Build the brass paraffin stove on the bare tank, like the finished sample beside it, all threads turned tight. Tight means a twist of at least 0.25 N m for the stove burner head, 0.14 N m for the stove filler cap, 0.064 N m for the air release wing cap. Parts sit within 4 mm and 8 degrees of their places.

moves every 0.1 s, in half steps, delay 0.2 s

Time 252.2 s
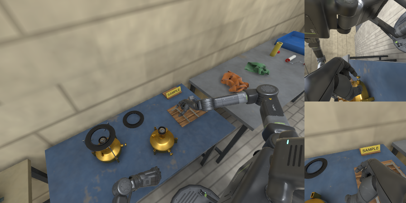C547 R540698410439579494503510599046t515505624i515588626m506543574r490540566l479539560e646645386 L493710310518571569402506519015t515474624i515433625m506457574r490460566l479461560e465671209

R568538586499560483500e476500509
R567538588500560484500
R567538588500558484500
R567540588499558483500
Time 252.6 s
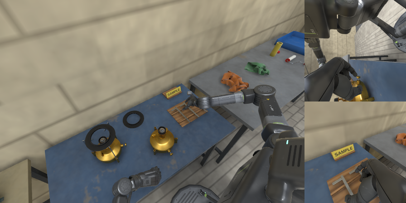C547 R555706429451585518546508589046t515505624i515588626m506543574r490540566l479539560e643646387 L493710310518571569402506519015t515474624i515433625m506457574r490460566l479461560e465671209

R563536586499556486500
R558534579499554486500e445512511
R545526561500542490500
R529516540501528492500
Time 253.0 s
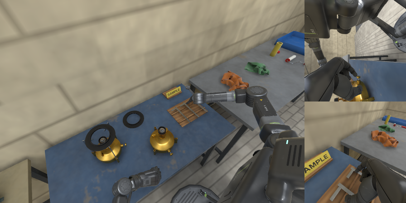C547 R569715448471590533577502564046t515505624i515588626m506543574r490540566l479539560e634650389 L493710311518571569402506519015t515474624i515433625m506457574r490460566l479461560e465671209

R515508519
hold
R499498498500500500500
hold
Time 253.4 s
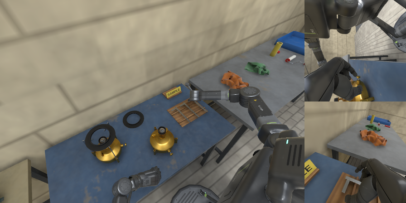C547 R573717454478591536585499553046t515505624i515588626m506543574r490540566l479539560e629651390 L493710311518571569402506519015t515474624i515433625m506457574r490460566l479461560e465671209

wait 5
R502500499 L500500497
hold
hold
hold
R499508506
R499518511
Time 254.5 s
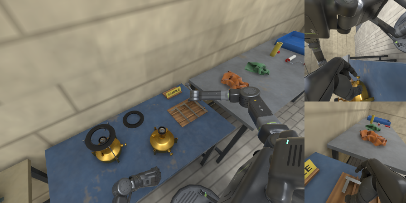C547 R573717454478591536585499553046t515505624i515588626m506543574r490540566l479539560e629651390 L493710310518570569402506519015t515474624i515433625m506457574r490460566l479461560e465671209

R495528517
R495536517
R494536515
R496534511
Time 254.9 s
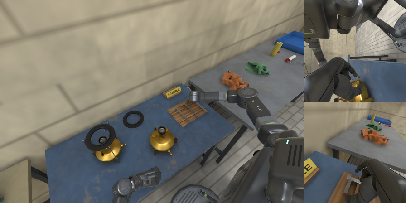C547 R572721456478591536585499553046t515505624i515588626m506543574r490540566l479539560e627653389 L493710310518571569402506519015t515474624i515433625m506457574r490460566l479461560e465671209

R498522507
R500514503
R500506500
hold
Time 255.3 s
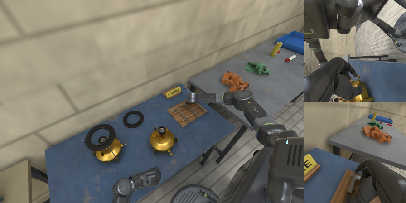C547 R572728458478591536585499553046t515505624i515588626m506543574r490540566l479539560e623656389 L493710310518571569402506519015t515474624i515433625m506457574r490460566l479461560e465671209

R500498500
Rt500503500i500498500
Rt500505500i500496500
hold
Rt500504500i500496500
Rt500504500i500496500
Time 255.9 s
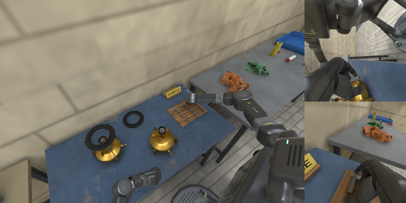C547 R572728459478591536585499553041t515508624i515586626m506543574r490540566l479539560e623657389 L493710310518571569402506519015t515474624i515433625m506457574r490460566l479461560e465671209

Rt500504500i500496500
Ri500496500
Rt500499500i499500500
Rt500503500i500496500l500500499
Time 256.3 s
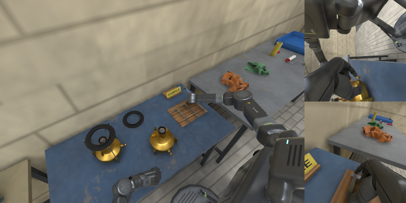C547 R572728459478591536585499553035t515512624i515581626m506543574r490540566l479539560e623657389 L493710310518571569402506519015t515474624i515433625m506457574r490460566l479461560e465671209

Rt500506500i500494500m500500497r500500497l500500498
Ri501494499l501500497
Rt500507499i500493499m500500497r500500497
Rt500507499m500500497r500500497l501501497
Rm500500497r500500497
Ri501493500m500500497r500500497l500501498
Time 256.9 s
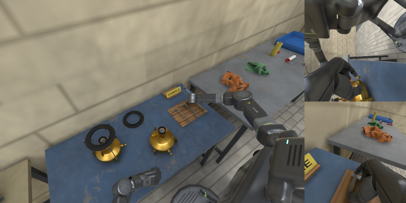C547 R572728459478591536585499553034t515513624i515580625m506543571r490540563l479539557e623657389 L493710310518571569402506519015t515474624i515433625m506457574r490460566l479461560e465671209

hold
Rm500501498r500501498l500501499
R500496500
R500492500
R502486499
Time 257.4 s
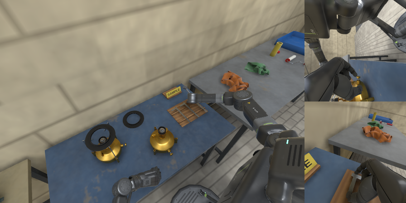C547 R572728459478591536585499553034t515513624i515580626m506544567r490540559l479540554e623657389 L493710310518571569402506519015t515474624i515433625m506457574r490460566l479461560e465671209

R502474496e510482503
R504460492e514476504
R509440488e530468502
R514426482498500501500e537468502
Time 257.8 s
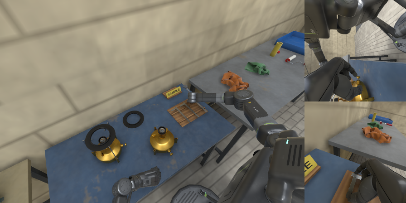C547 R572725458478591536585499553034t515513624i515580626m506544566r490541559l479541554e624655389 L493710310518571569402506519015t515474624i515433625m506457574r490460566l479461560e465671209

R519414472e547462498
R523412461
R530416451
R535422444
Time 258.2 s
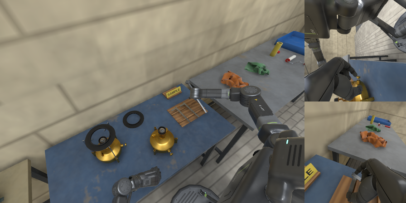C547 R575709454478591536585499553034t515513624i515580626m506544566r490541559l479541554e634646389 L493710310518571569402506519015t515474624i515433625m506457574r490460566l479461560e465671209

R539432439
R539438439
R537444443498500501500
R532446450
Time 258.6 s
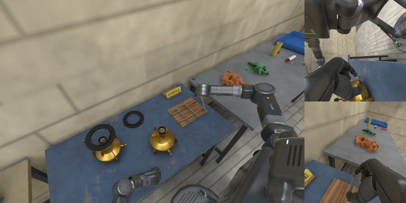C547 R581695444478591536585500553034t515513624i515580626m506544566r490541559l479541554e643642387 L493710310518571569402506519015t515474624i515433625m506457574r490460566l479461560e465671209

R525450460496500498500
R516456472493500495500
R510460484485500491500e497482502
R504468492476500486500e482480509
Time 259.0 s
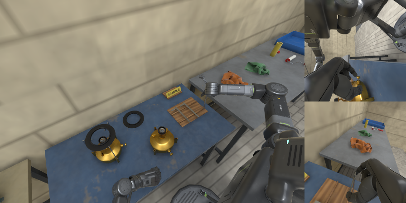C547 R588684433477591535584500554034t515513624i515580626m506544566r490541559l479541554e652640384 L493710310518570569402506519015t515474624i515433625m506457574r490460566l479461560e465671209

R500476497468500479500t501507500m500500499r499501499l500500499e462482517
R497484502462500474500e448480521 Le499498498
R494490505458500472500e439462520 Le497498500
R494494505455500472500e433442515
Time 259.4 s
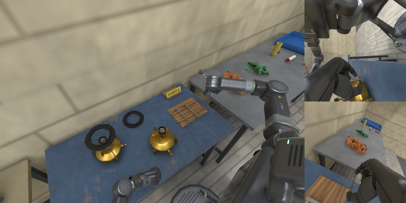C547 R590677431487597521585500553034t515513624i515580626m506544566r490541559l479541553e649636385 L493710310518570569402506519015t515474624i515433625m506457574r490460566l479461560e465670209

R497492505455500472500e425434511
R498492507458500472500e421438506
R497494505463500476500e424448501
R497496505470500481500e435464498
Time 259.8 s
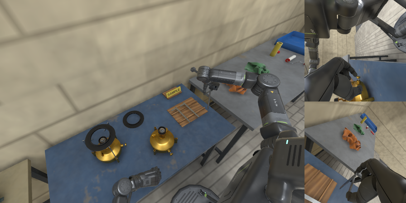C547 R589676430507599489584500554034t515513625i515580626m506544565r490542558l478541553e635626388 L493710310518571569402506519015t515474624i515433625m506457574r490460566l479461560e465670209

R498498504479500486500
R500498500488500491500e469490499
R502500499493500495500
hold
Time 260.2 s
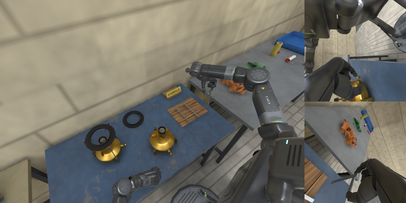C547 R589675431520592467585500553034t516513625i515580626m506544565r490542558l478541553e622618388 L493710310518571569402506519015t515474624i515433625m506457574r490460566l479461560e465670209

hold
hold
hold
hold
